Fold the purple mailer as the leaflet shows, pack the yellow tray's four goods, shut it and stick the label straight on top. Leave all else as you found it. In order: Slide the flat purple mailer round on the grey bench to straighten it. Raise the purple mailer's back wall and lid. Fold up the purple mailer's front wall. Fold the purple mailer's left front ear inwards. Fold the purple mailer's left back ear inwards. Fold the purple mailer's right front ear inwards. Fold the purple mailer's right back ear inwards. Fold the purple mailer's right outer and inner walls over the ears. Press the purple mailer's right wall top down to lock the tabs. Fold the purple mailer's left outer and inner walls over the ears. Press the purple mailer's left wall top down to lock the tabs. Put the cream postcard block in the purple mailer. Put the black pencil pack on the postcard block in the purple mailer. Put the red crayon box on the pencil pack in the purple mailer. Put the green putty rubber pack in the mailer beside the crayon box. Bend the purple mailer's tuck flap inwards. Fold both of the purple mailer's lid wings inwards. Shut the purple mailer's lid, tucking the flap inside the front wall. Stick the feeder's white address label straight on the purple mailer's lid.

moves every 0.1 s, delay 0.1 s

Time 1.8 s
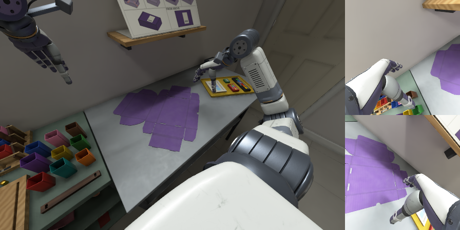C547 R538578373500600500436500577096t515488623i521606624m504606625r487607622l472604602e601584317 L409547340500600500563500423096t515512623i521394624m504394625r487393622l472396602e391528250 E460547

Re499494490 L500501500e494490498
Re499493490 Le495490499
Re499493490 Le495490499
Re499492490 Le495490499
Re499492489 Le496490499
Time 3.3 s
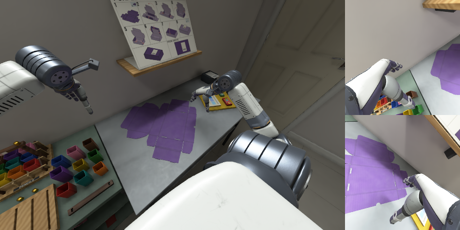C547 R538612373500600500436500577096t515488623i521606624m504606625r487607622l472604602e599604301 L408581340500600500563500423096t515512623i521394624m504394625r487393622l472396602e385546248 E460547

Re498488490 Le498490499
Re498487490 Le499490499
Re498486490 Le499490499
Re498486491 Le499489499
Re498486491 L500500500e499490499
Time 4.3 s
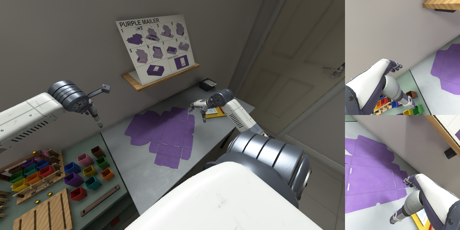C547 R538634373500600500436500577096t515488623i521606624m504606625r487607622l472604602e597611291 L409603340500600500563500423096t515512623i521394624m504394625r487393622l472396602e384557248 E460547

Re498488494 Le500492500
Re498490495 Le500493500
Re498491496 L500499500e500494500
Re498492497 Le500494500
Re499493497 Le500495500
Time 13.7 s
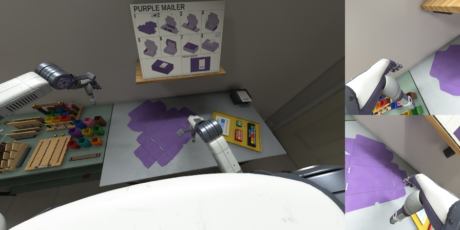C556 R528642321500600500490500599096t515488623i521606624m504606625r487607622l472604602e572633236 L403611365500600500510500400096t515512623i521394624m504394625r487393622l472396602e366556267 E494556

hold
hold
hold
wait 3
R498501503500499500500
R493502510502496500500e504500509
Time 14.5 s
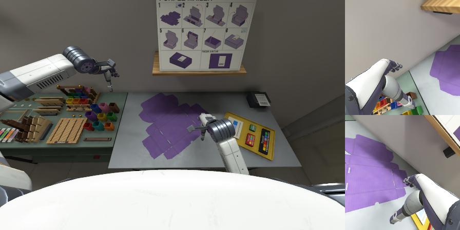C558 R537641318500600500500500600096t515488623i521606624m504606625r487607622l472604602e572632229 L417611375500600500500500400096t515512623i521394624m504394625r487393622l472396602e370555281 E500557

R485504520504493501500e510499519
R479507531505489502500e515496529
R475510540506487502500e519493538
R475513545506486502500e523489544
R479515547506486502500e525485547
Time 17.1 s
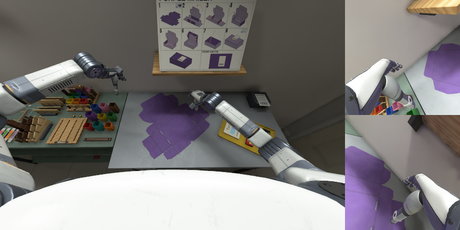C558 R533653372493598519466479592096t515488623i521606624m504606625r487607622l472604602e598611276 L426617373498600499488499401096t515512623i521394624m504394625r487393622l472396602e373561284 E500557

L540526488500513500500e511524507
L544528485500514499500e512529505
L547529482501515499500e513531504
L550529478502515498500e515534502
L553528474502516497500e516537499
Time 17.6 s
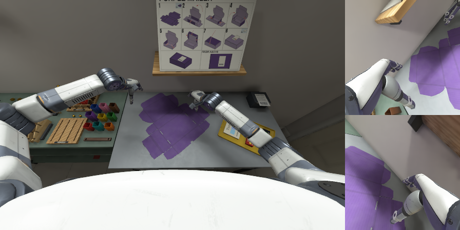C558 R533653371493598519466479592096t515488623i521606624m504606625r487607622l472604602e598611276 L445630367498600500467499405096t515512623i521394624m504394625r487393622l472396602e378574287 E500557

L555527471502516495500e518539496
L556525468502515494500e520542492
L556522465503514493500e521544487
L554519463504513492500e522545482
L552514462504511491500e523545477
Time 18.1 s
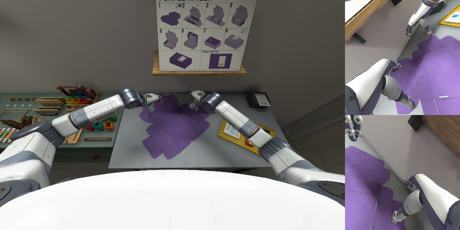C558 R533653371493598519466479592096t515488623i521606624m504606625r487607622l472604602e598611276 L476645351507600504441507420096t515512623i521394624m504394625r487393622l472396602e388594284 E500557

L549510462504509490500e525544471
L545506463505508489500e526542466
L540503464505506489500e526540460
L535500467505503490500e528537456
L529498470505500490500e528532452
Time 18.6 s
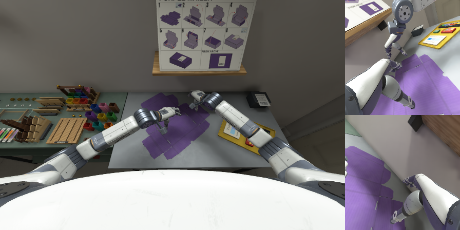C558 R533653371492598519466479592096t515488623i521606624m504606625r487607622l472604602e598610276 L501649331526596509431525432096t515512623i521394624m504394625r487393622l472396602e401617269 E500557

L522497473505498491500e528528448
L515497477505496492500e528523445
L508497479504494494500e529518444
L502499482503492495500e528512443
L496500484503490497500e527506444
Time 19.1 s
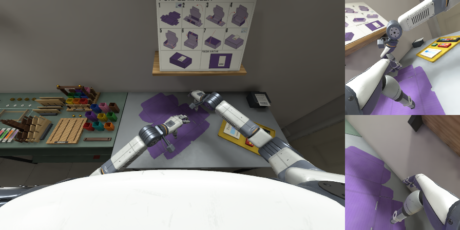C558 R533653371492598519466479592096t515488623i521606624m504606625r487607622l472604602e598610276 L512647318539590519440540431096t515512623i521394624m504394625r487393622l472396602e416630241 E500557

L491502485502490499500e527501445
L486505486501490501500e527497447
L482507487501489502500e525494450
L479509486500489504500e524490452
L477510486499490505500e523487455
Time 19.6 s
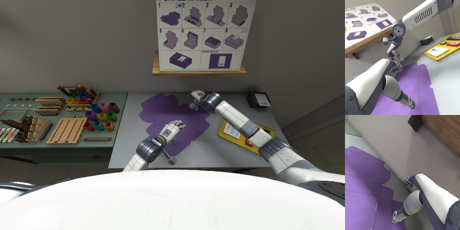C558 R533653371492598519466479592096t515488623i521606624m504606625r487607622l472604602e598611276 L506649311536589529454544423096t515512623i521394624m504394625r487393622l472396602e429630214 E500557

L476511485499490505500e522485460
L477511485498491506500e520485464
L477510485498492507500e519484468
L478509486498493506500e516484473
L480510486498494506500e514485477
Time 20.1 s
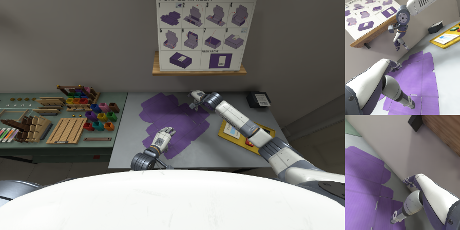C558 R533653371492598519466479592096t515488623i521606624m504606625r487607622l472604602e598610276 L494654304522592531463538415096t515512623i521394624m504394625r487393622l472396602e440623194 E500557

L484508488498495505500e512487482
L486506490498496504500e510489486
L489504492498497504500
L492503494
L496502497
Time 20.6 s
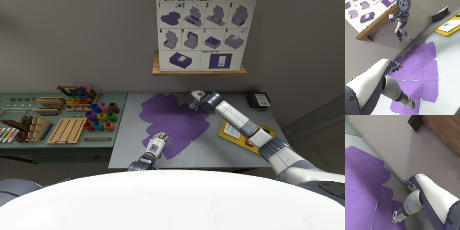C558 R533653372492598519466479592096t515488623i521606624m504606625r487607622l472604602e598611276 L485658297512595530468532411096t515512623i521394624m504394625r487393622l472396602e445617184 E500557

hold
hold
hold
R500506509t500508501i500493501m500492500r500492500l500494503 L501504500t500492501i500507501m500508500r500508500l500506503
R500512518t500512501i500488501m500488500r500488500l500491505 L500509500t500489501i500512501m500512500r500512500l500509505e497502502
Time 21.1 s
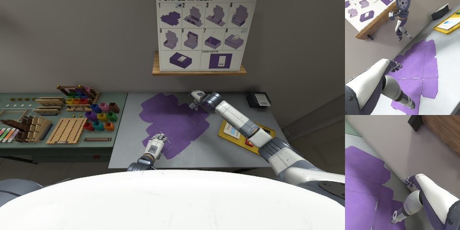C558 R533654372492598519466479592096t515488623i521605624m504606625r487606622l472604602e598611276 L484659297511595529468531411096t515512623i521395624m504394625r487393622l472396602e445616183 E500557

R499518527t500513501i500486501m500488500r500488500 L500514500t500487501i500514501m500512500r500512500e490503504
R499521533t500502500i500499500m499500500r500494500 L500517500t500488500i500511500m500512500r500512500l501506503e485505506
R499523536t500513501i500495501m500497500r500494500l501495502 L500519500500499500500t500488500i500511500m500512500r500512500l501509503e485505506
R500523536t500504500i500497500m500495500r500496500l501498501 L499519500t500488500i500511500m500512500r500512500l500510502
R500523535i500497500m500495500l500497501 L500517500t500488500i500511500m500512500r500512500l500512501
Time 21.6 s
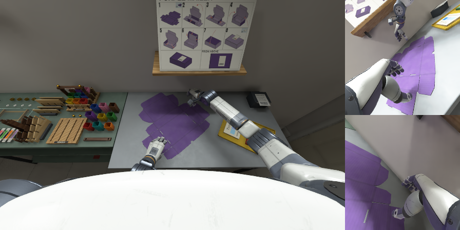C558 R533664387492598519466480592073t515505625i521592626m504595625r488591622l472594608e589610285 L484667296510595529468531410063t515492624i521415626m504414625r488414622l473410609e440618185 E500557

R500523532i500499499m500496500 L500516500t500489500i500512500m500512500r500512500l500512500
R499518527t500511500i500496500m500497500 L500512500t500491500i500505500m500505500r500505500l500511500
R499512520t501525498i500489500m500493499 L500509500t500498500i500505500m500505500r500505500l500505500
R500506510t500497500i500501500m501500500 L500505500t500498500m500503500l500503500
R501502503m500502500 Lt500498499i500504499m500502499
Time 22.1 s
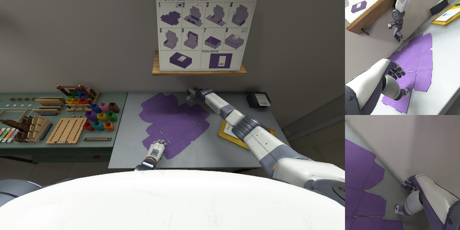C558 R533673401492598519466479592049t516520624i521583626m504586625r488590622l472592608e575605297 L484673296511595529469531410038t515480625i521427626m504427625r488427622l472425609e440619186 E500557

Lt501487497i500508498m500504499
Lt500497500i500502500m500501500
Lt500492499i500504500m500503500
R500505500 L499503500t499505502i500496501m500499501
R500512499 L499508500
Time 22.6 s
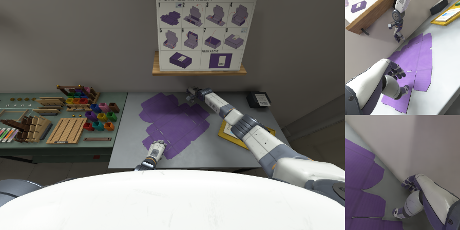C558 R533673401492598519466479592070t515504625i521590626m504589625r488590622l472592608e574604298 L484674297511595529469531410024t515471623i521434625m504431625r488428622l472426609e440619187 E500557

R500516499 L499511500
R500516499 L499512500t500503500m500499500
R500514500 L499512500
R500513500 L500510500
R500509500 L500507500
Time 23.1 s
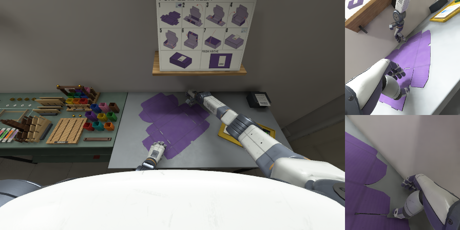C558 R533681401493598519466479592070t515504625i521590626m504589625r488590622l472592608e569605299 L483679297510595529468531410033t515477625i521430625m504429625r488428622l472426609e439619188 E500557

R500506500t500501500
hold
Rt501502500
R501506499
hold
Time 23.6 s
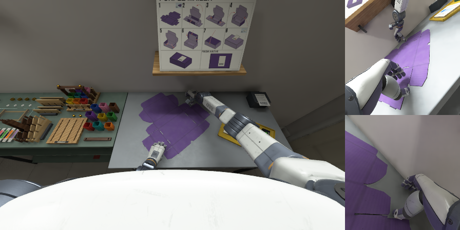C558 R533681402493598519466480592072t515503624i521590626m504589625r488590622l472592608e567604301 L483680297511595530469531410033t515477624i521430625m504429625r488428622l472426609e439620189 E500557

Rt501503500
hold
Rt501503500
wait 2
R499503496t501504501 L501503505
R498502493 L502506508
R497502491 L502505510
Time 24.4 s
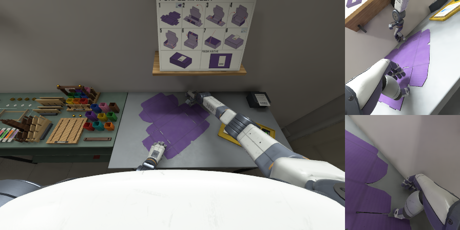C558 R533681401493598519466480592068t514506624i521590626m504589625r488590622l472592608e568604300 L484681298511595530469531410033t515477624i521430625m504429625r488428622l472426609e440620189 E500557

R498502489 L501503509
R502502483t502498500 L496503504
R506502476t501496500e526513478 L491503498
R509502471t501495500 L486503494
R509502468t501493500 L484503491
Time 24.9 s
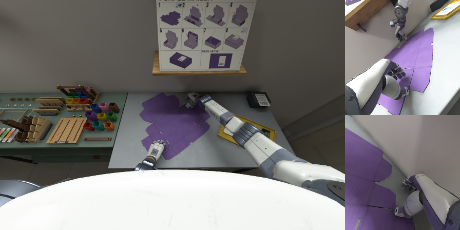C558 R534681392493598520466479592064t514510625i521590626m504589625r488590622l472592608e576610292 L482681299511595529469531410032t517476624i521430625m504429625r488428622l472426609e438621191 E500557

R508502467500500500500t503492500 L483503491t498502501
R507502467t504491500 L483503491t498503501
R506502467t505490500 L483503492
R506503466t506490499 L483503492t498503500
R505503466t507489499 L483504493
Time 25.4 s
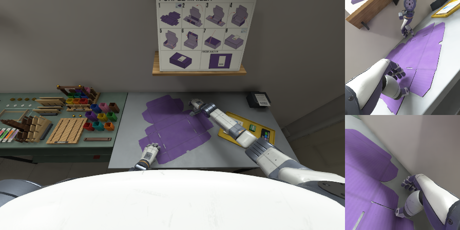C558 R538681377493598520466479591067t511508625i521590626m504589625r488590622l472592608e588616277 L474681295511595529469531410033t515477625i521430625m504429625r488428622l472426609e430618187 E500557

R505503466t508490499 L483504492
R504503466t509490500 L483504492
R503503466t510491500 L483504493t501502501
R503503466t511492500 L483503493
R503503465t512492499 L483504493
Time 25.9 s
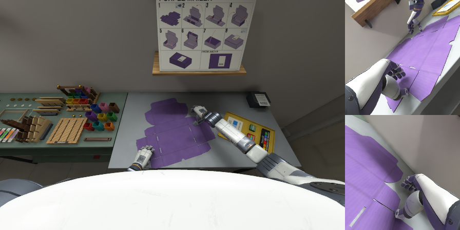C558 R541681360493598520465479591071t511504624i521590626m504589625r488590622l472592608e596619263 L465681291511595529468531410033t513477624i521430625m504429625r488428622l472426609e422614185 E500557

R502503465t512493499 L483504493t502502500
R501503466 L483504493
R500503465t511495500 L483504493t503501500
R501503465 L483503493500500500500
R501503465t510496500e509498472 L483503493
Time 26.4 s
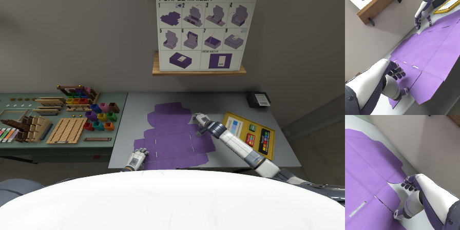C558 R543681344493598520465479591073t515502624i521590626m504589625r488590622l472592608e601619249 L456681287511595529468531410033t514477624i521430625m504429625r488428622l472426609e414610183 E500557

R500503466t509497499e507498473 L484503493
R500503469t507497499 L486503494t502502501
R501502474t505497499 L487502495t502503501
R504498487t504497500 L488498494
R508492499t502498500 L490492492t501504501
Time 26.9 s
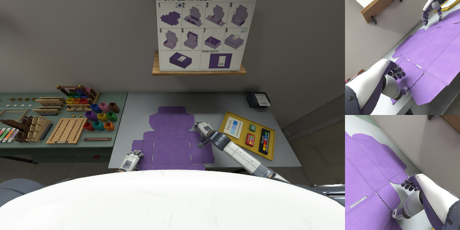C558 R543681329493598519466479592072t521502624i521590626m504589625r488590622l472592608e605618236 L449681284511595529468531410032t516476624i521430625m504429625r488428622l472426609e408605182 E500557

R509480506499501501500t499499500 L498483491502503499500
R508471507498502503500t494503500 L507478491504506497500t499499500
R507472509494504506500t493504501 L516485488507509494500t498498499
R508479510491507508500 L522495484509511493500
R507486511490508510500 L524501484509512492500
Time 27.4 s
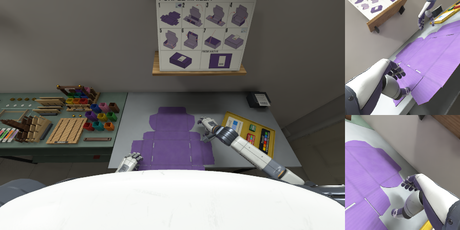C558 R547671332489598516469482593072t517502624i521590626m504589625r488590622l472592608e611613238 L451674279517593533463537415034t516478625i521430625m504429625r488428622l472426609e401598180 E500557

R508489512489508511500t499501500 L525502483509513492500
R508491511489508511500 L525502484510513492500
R508491511489508511500 L525502484510513492500
R507492510489508511500 L524502484509513492500
R507491511489508510500 L524502484509513492500
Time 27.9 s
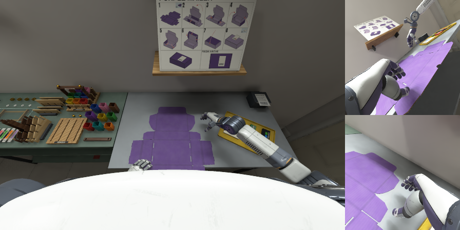C558 R551664337470595498487498599070t515505625i521590626m504589625r488590622l472592608e615608246 L466674270540581543452558435033t515477624i521430625m504429625r488428622l472426609e394598185 E500557

R508492511489508510500 L525502484510513491500
R508492511489508511500 L525502484510513491500
R508492510489508511500 L525502485509513492500
R508492510489508511500 L525503485509513492500
R507493509490508510500 L522502487508512493500
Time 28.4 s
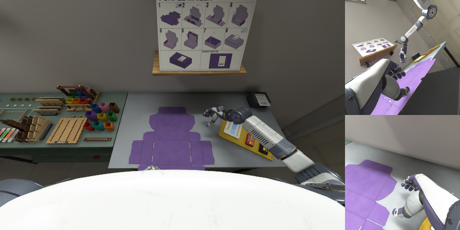C558 R554660342451586486500517599070t515505625i521590626m504589625r488590622l472592608e617605251 L480674262561566544449575458033t515477624i521430625m504429625r488428622l472426609e393604194 E500557

R506493509491507509500 L519502489507510494500
R503495505494504505500 L511501493504506496500
R501498502
L501500500500501500500
R500501499500500500500 L500500500
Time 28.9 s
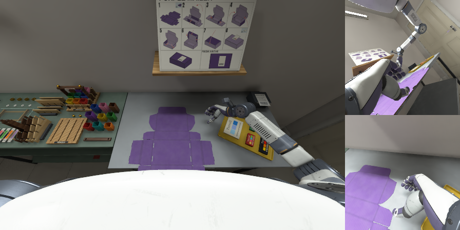C558 R555657345441578481506528596070t515505625i521590626m504589625r488590622l472592608e616605254 L487675258571557542451582471033t515477624i521430625m504429625r488428622l472426609e395610199 E500557

hold
R500502500498502503500 L502505501
R501503500493506507500 L507513504500501500500
R501505500490508510500 L510520506500502500500
R501506500489509511500 L509524507
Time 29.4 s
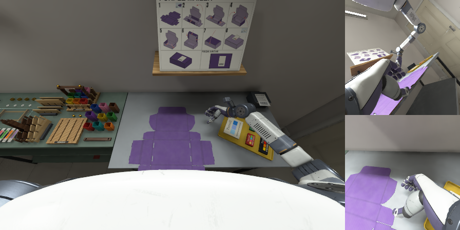C558 R555658344435573480509534594070t515505625i521590626m504589625r488590622l472592608e616605255 L489678259571557541450582472033t515477624i521430625m504429625r488428622l472426609e396612201 E500557

R501506500488509511500 L507520510
R501506499488509511500 L504511516
R500505499488509512500 L501501519
R500506499489509512500 L500494518
R501506499489509511500 L500488513
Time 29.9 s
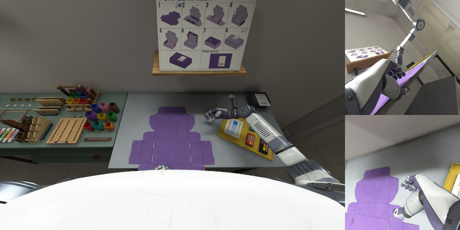C558 R555660344418553478514555582070t515505625i521590626m504589625r488590622l472592608e613608255 L491684266572557540450582472033t515477624i521430625m504429625r488428622l472426609e401618207 E500557

R501506498488509511500 L500482507
R501506498488509511500 L500475502
R500506498489509512500 L500468502
R499506498489509512500 L499463503
R500506498488509511500 L500460505t500499501
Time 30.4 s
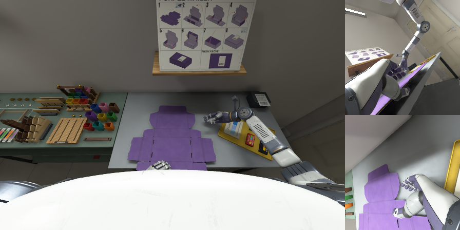C558 R555662343406530484512574567070t515505625i521590626m504589625r488590622l472592608e610611254 L491672269572557540450582472034t515478624i521430625m504429625r488428622l472426609e396614206 E500557

R500507498488509511500 L500458506
R499507498489509512500 L500459508
R499506498489509512500 L500460509t501499500
R498506498488508511500 L500461510
R493507498490507509500 L500465509
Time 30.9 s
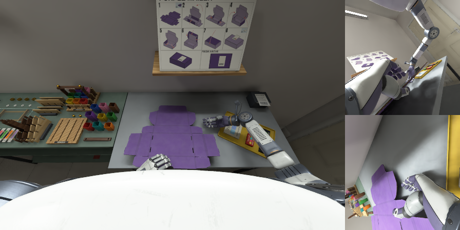C558 R554665343400508496505588548070t515505625i521590626m504589625r488590622l472592608e607615253 L491651273571558540450582472033t515477625i521430625m504429625r488428622l472426609e387606206 E500557

R486508499494505506500 L500473507t500500499
R478507500 L500483504
R473503500 L500493502
R467501500500500500500 L500498500
R464500500 Lt499500500
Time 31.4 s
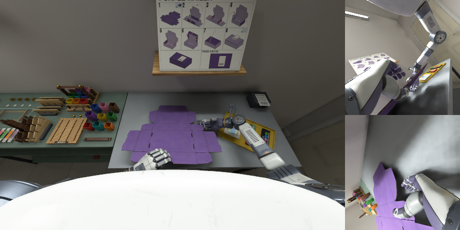C558 R544667343400500501501591541070t515505625i521590626m504589625r488590622l472592608e602618253 L491641275571557540450582472033t516477624i521430625m504429625r488428622l472426609e382603208 E500557

R464500500
R468500501
R479500500502499500500 L500507499
R492500498505497501500 L500518496
R500500497508495502500 L500529492
